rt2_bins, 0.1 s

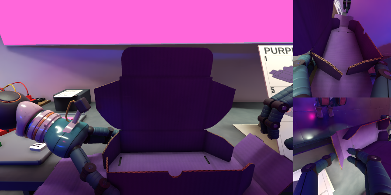R 440 -258 97, 1 49 -87, 17 86 48, 28, tips 0 -24 145, 12 21 146, -12 20 146. L 448 51 35, -2 -89 -46, -100 -2 8, 126, tips 0 84 140, 12 -72 146, -12 -66 146. Base. Head 0 17. Camera 201 0 246, 96 0 -30, 0 -100 0

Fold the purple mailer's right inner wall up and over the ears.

0 125 133 129 130 140 101 198 128 128 128 128 128 128 128 128 128 128 128 128 128 128 128 9 128 128 128 128 128 128 128 128 128 128 128 128 128 128
